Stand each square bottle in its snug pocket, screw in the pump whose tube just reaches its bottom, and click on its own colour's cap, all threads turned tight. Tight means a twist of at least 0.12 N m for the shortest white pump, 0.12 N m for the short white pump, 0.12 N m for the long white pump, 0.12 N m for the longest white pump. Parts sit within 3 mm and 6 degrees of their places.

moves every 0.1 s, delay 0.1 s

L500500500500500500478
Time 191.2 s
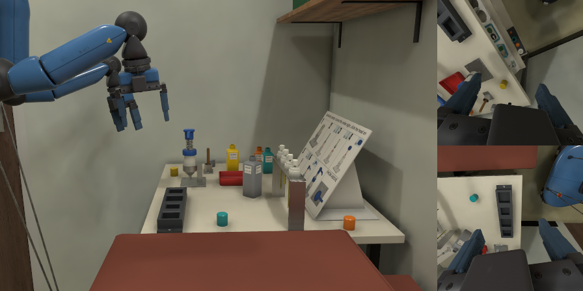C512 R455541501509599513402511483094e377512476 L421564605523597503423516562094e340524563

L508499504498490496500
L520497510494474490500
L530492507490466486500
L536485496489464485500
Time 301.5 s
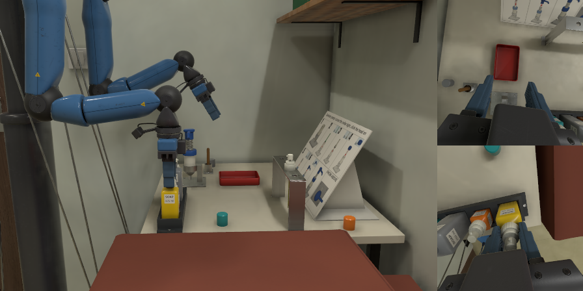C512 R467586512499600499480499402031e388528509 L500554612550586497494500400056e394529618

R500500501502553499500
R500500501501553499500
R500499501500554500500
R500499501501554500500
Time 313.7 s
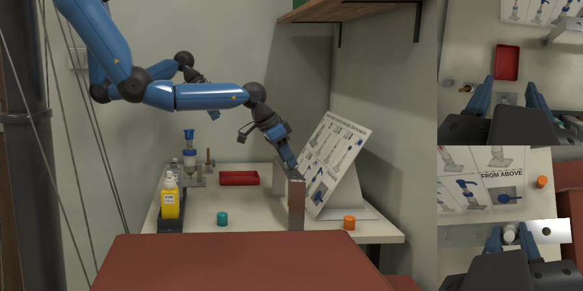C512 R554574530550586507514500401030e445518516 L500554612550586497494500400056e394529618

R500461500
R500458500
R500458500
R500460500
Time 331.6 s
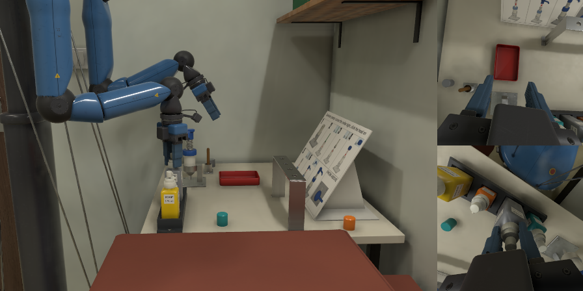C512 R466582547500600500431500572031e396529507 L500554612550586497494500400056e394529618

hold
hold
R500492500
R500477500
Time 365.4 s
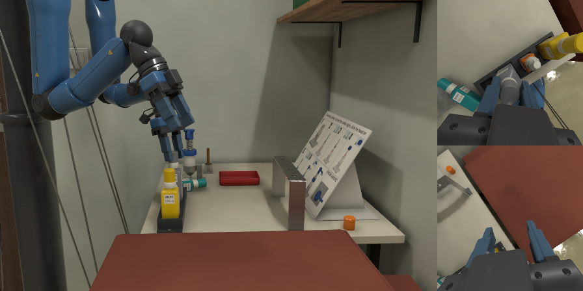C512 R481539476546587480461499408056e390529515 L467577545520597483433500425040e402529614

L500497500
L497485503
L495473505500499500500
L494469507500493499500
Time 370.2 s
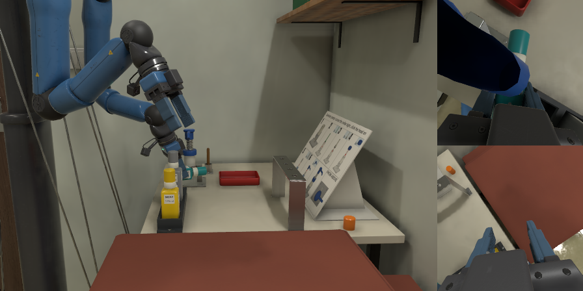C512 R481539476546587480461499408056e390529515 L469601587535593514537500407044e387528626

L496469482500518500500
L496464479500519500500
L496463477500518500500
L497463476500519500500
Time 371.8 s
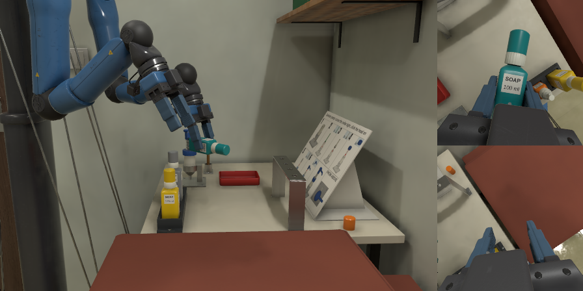C512 R481539476546587480461499408056e390529515 L493572545526593473429500430044e413528607

L508542494500519499500
L504542496500519500500
L500544498500519500500
L499543499500518499500
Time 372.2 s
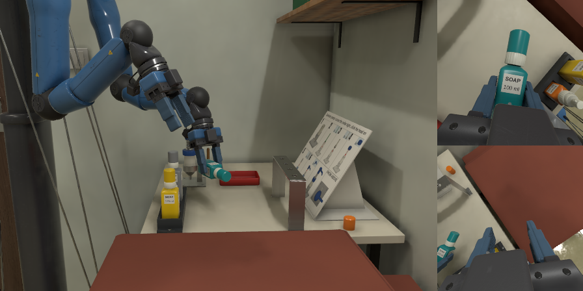C512 R481539476546587480461499408056e390529515 L496591543517593467411500454044e419526605

L498539500500518500500
L497531500500519500500
L497520501500514500500
L498508501500506500500
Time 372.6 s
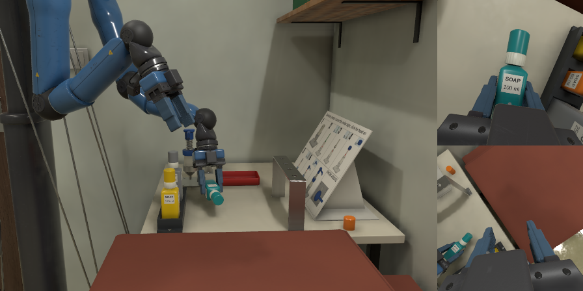C512 R481539476546587480461499408056e390529515 L495605543508593464402500479044e425524602

hold
L499500500
hold
L500505500
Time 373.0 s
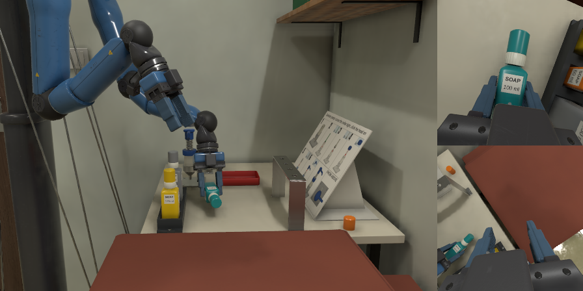C512 R481539476546587480461499408056e390529515 L495606543508593463402500480044e425524602

L500515500
L499518500
L499515500
L499510501
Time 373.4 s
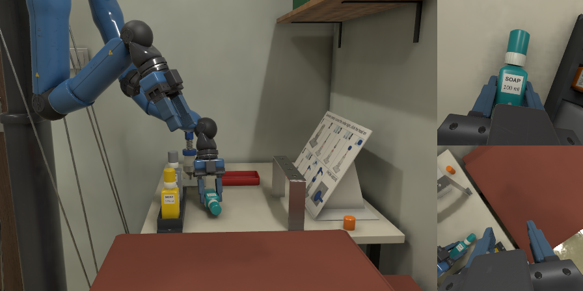C512 R481539476546587480461499408056e390529515 L495612543508593463402500480044e428522600

hold
hold
hold
hold
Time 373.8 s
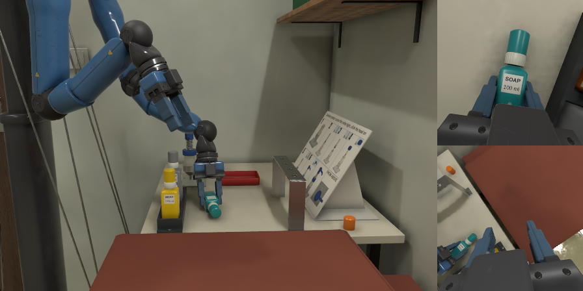C512 R481539476546587480461499408056e390529515 L495613543508593463402500480044e429522600

L500501500500500500510
L500501500500500500505
hold
hold
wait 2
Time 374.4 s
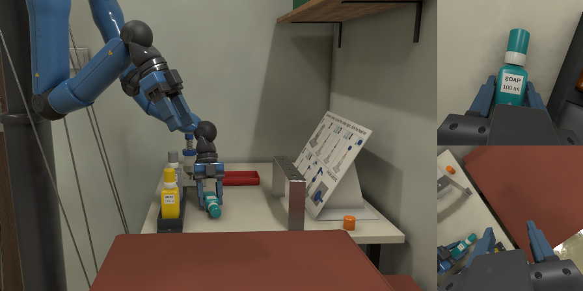C512 R481539476546587480461499408056e390529515 L495614543508593463402500480049e429522600

L500491503
L498478508
L497467512
L499460513
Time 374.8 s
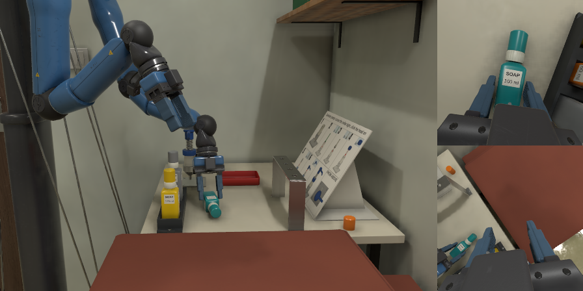C512 R481539476546587480461499408056e390529514 L494607545508593463402500480049e425524602

L504455510499500498500
L511452504498499496500
L516451500499498494507
L519451498499498493500
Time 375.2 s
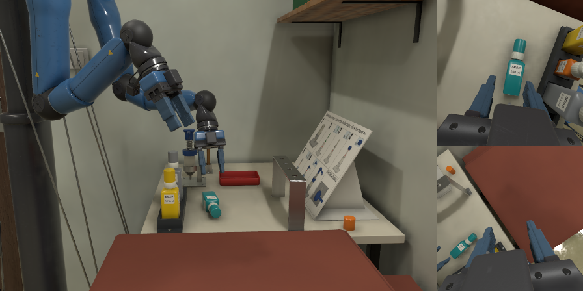C512 R481539476546587480461499408056e390529515 L498584549514591462403506478049e419526607

L520451496499498492500
L521451496500498492500
L521451500500498492500
L521452506501498492500
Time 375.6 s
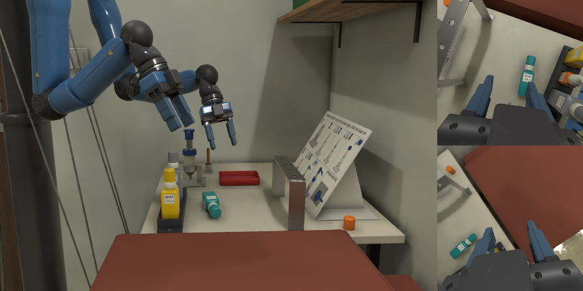C512 R481539476546587480461499408056e390529515 L508562548527589462405518475056e422525606

L520454512502497492500
L519455518503497492500
L517458525505497493500
L516460531506497495500
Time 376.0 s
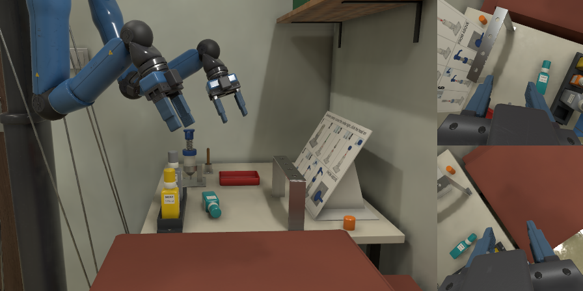C512 R481539476546587480461499408056e390529515 L516542556539586468409530472056e427524605

L514464535507498496500
L512469537507498496500
L510475535507497496500
L508481528508497496500
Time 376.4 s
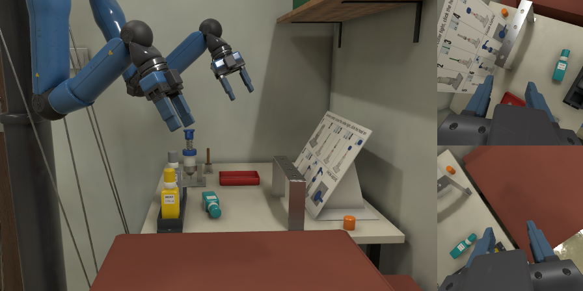C512 R481539476546587480461499408056e390529515 L521529570544587477412538472056e431522605

L504488518506498498500
L501495508
L501499501501499500500
hold
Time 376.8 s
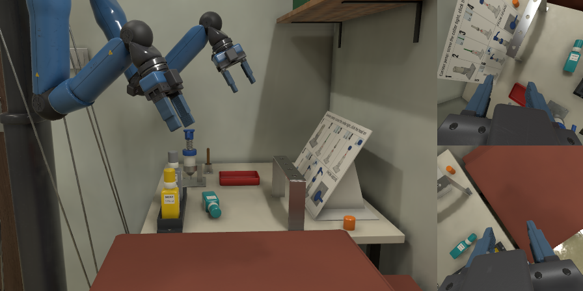C512 R481539476546587480461499408056e390529515 L523524577547587484413542473056e434521606

hold
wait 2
B498499506
B496497517
B493494530
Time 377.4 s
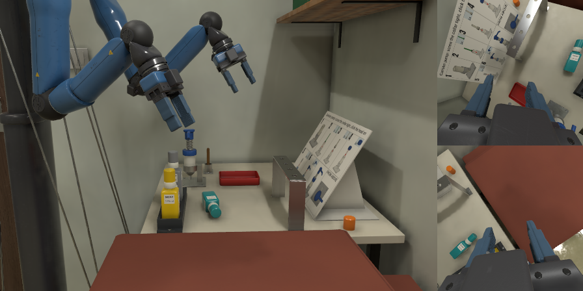C512 R482539477546587480462499407056e391529514 L522525578547587485414542471056e432521606

L498499500 B490492541
B486491550
B485489558
B483487566
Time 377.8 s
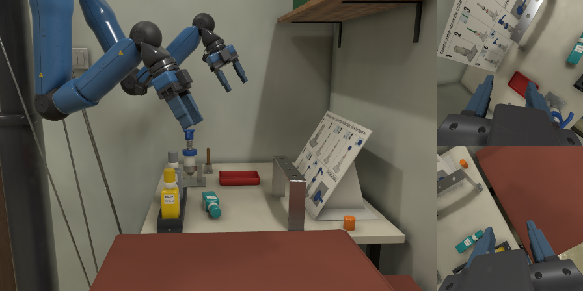C512 R487540486548587486473499404056e392529513 L516525591549587490418542462056e424521609

B482487571
B482486574
B482486575
B482486574
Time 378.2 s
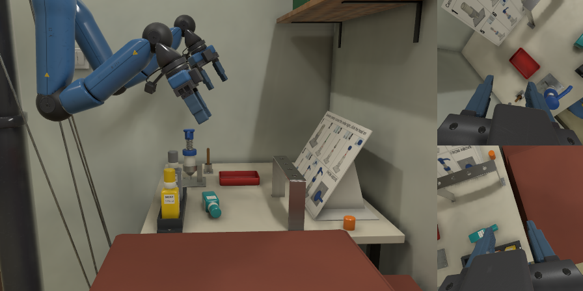C512 R493539504550587496494499400056e395529510 L499524613550587501428542445056e405521611

B483487570
B484487565
B485489558
B487491549
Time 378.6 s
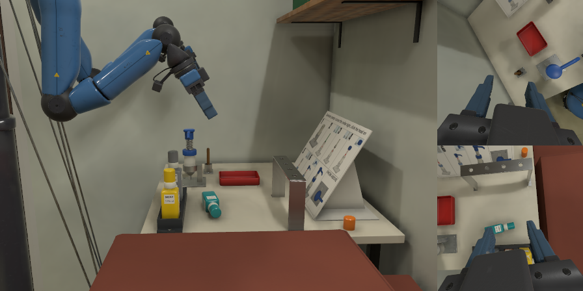C512 R496539526549587508518499402056e400529508 L475524633548587513443542429056e383521608

B490493539
B493495528
B496497516
hold
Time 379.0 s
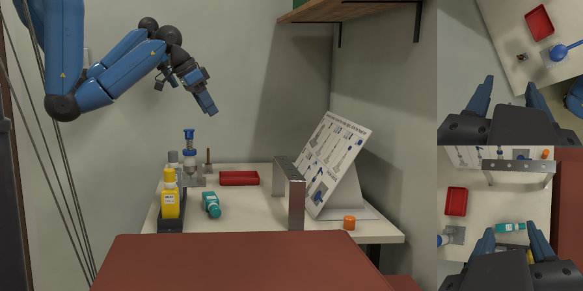C512 R496539535548587514528499404056e402529508 L464524639547587518451542424056e377521606

hold
hold
hold
hold
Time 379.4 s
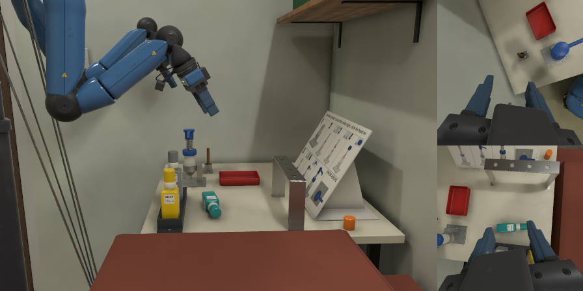C512 R496539536548587514529499404056e402529508 L463525640546587518452542423056e376521605

R508510503513510502500
R518522506527519504500
R522532506531521507500
R521538505532521511500
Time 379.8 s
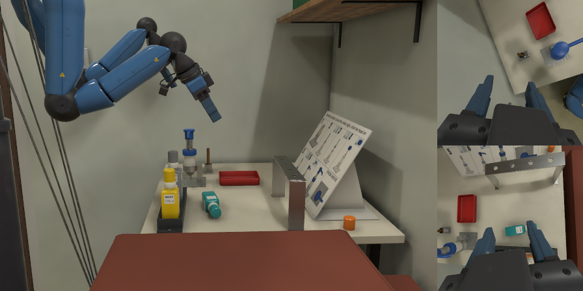C512 R500544537548584524515519403056e401529508 L463524640546587518452542423056e376521605

R516541503532520516500
R510543500531519520500
R504545497529518524500
R498545494526517528500
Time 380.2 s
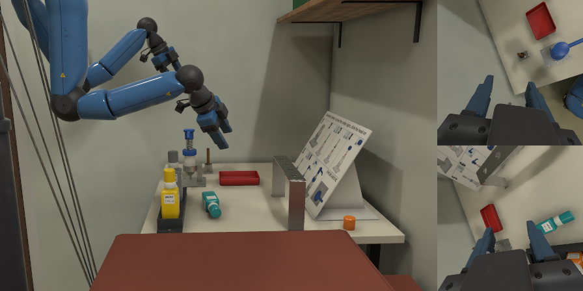C512 R507565539538576553471564429056e407529511 L463524640546587518452542423056e376521605

R492544492520516533500
R488544490515515536500
R485542489509515538500
R484538489505515540500
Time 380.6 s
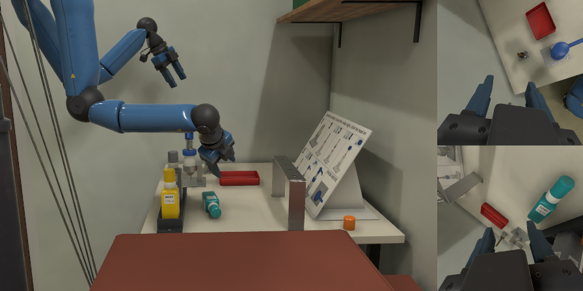C512 R503585535514572568425553460056e419529510 L463524640546587518452542423056e376521605

R485530490500514540500
R488521492497513536500
R493510496497508522500
hold
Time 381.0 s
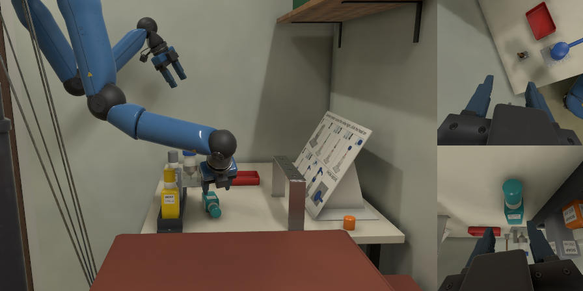C512 R498597531490572569403507478056e430528507 L463524640546587518452542423056e376521605

R500500500499500501500
hold
hold
R497510512
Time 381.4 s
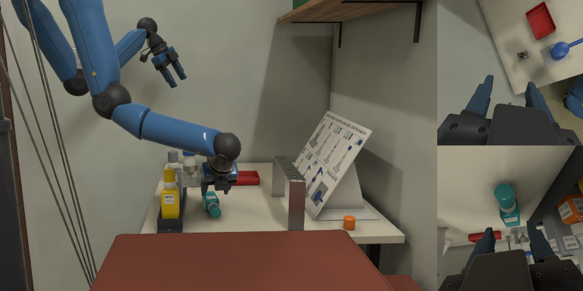C512 R497597531486572568402500480056e432527507 L463524640546587518452542423056e376521605

R494521523501500499500
R494524525
R496522522
R496519519
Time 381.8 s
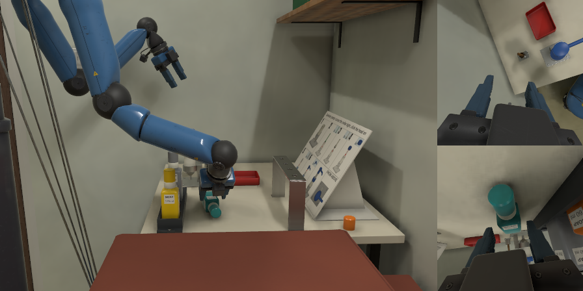C512 R495605539486572568402500480056e432527508 L463524640546587518452542423056e376521605

R496516515
R498509508
R499503502
R500500500
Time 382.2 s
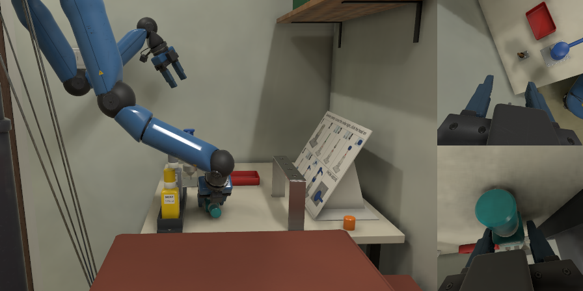C512 R494612546486572568402500480056e435527510 L463524640546587518452542423056e376521605

R500499500500500500484
hold
hold
hold
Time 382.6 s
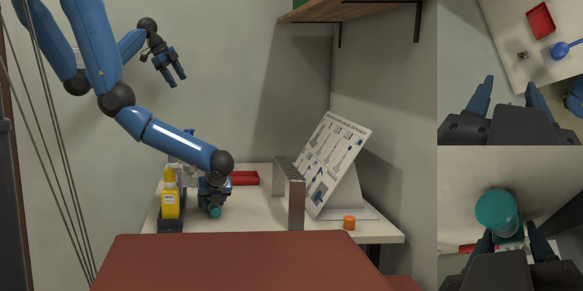C512 R494612546486572568402500480056e435527510 L463524640546587518452542423056e376521605

hold
hold
R500498500
R500487500
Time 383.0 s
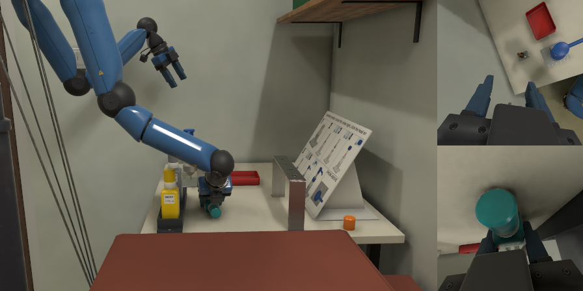C512 R494612546486572568402500480044e435527510 L463524640546587518452542423056e376521605

R500475500500500500495
R499468500
R499466500
R499478500
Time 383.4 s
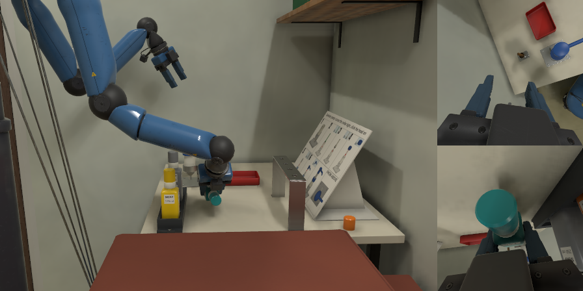C512 R494599546487572568402501480044e427528510 L463524640546587518452542423056e376521605

hold
hold
R500500500
R501497502500499497500
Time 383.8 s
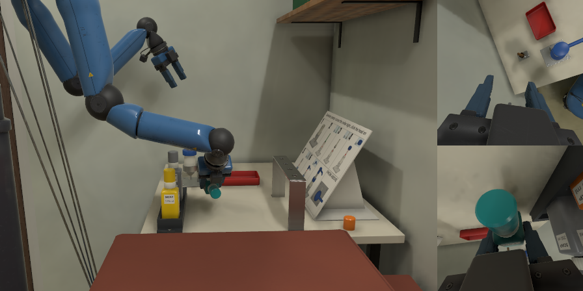C512 R494597546486572568402500480044e427528510 L463524640546587518452542423056e376521605

R504485509501496485500
R508472517503493472500
R508462524501492466500
R506457528498492465500
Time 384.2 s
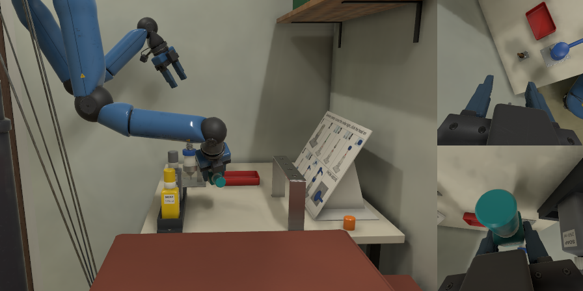C512 R497586553506572569411535471044e415529511 L463524640546587518452542423056e376521605

R502457530494492465500
R496461532490492466500
R485471532487492468500
R476481530485492470500
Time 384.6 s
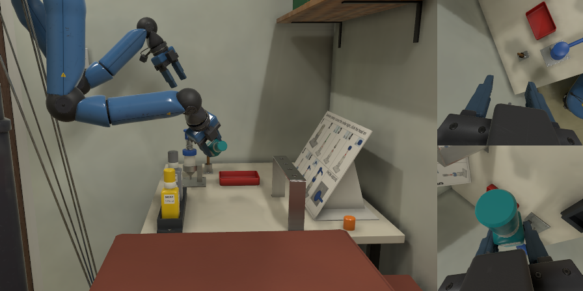C512 R495570567536572560443568453044e398528506 L463524640546587518452542423056e376521605

R471494522483493475500
R469507513482494479500
R469516506481494481500
R470525499478493482500
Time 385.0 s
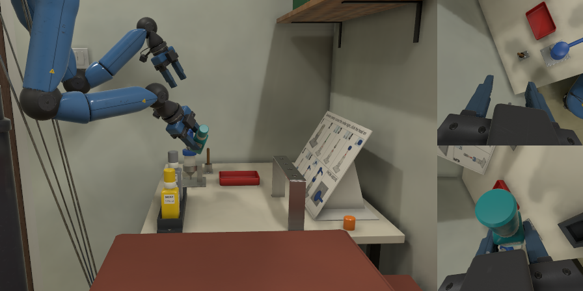C512 R483570573553571546470567432044e392526495 L463524640546587518452542423056e376521605

R472532493475493483500
R474536487471493485500
R476537483468493487500
R482531483466492490500
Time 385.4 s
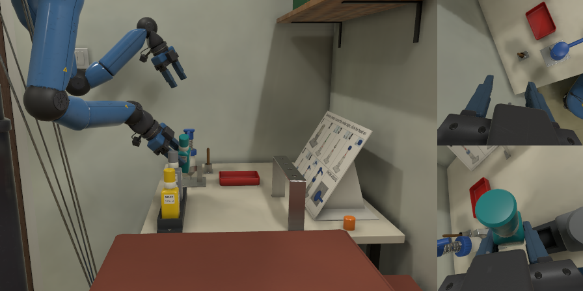C512 R471585569567570524493538408044e400524484 L463524640546587518452542423056e376521605

R488523485466493494500
R493513491478496497500
hold
R500500499499500501500
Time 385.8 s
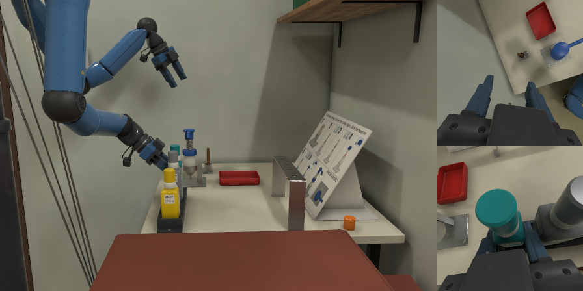C512 R466594564572569503503500400044e408527489 L463524640546587518452542423056e376521605

hold
R500500500500500500500
hold
hold
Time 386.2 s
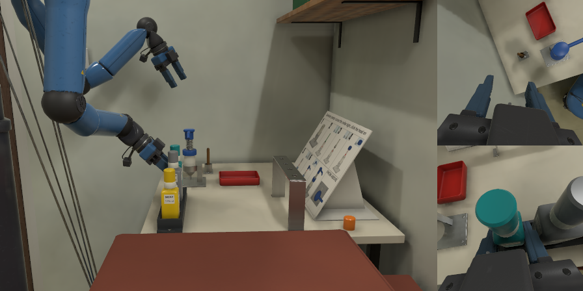C512 R466594564572569502503500400044e408527489 L463524640546587518452542423056e376521605

R500505499
R499511499
R499512499
R500511499
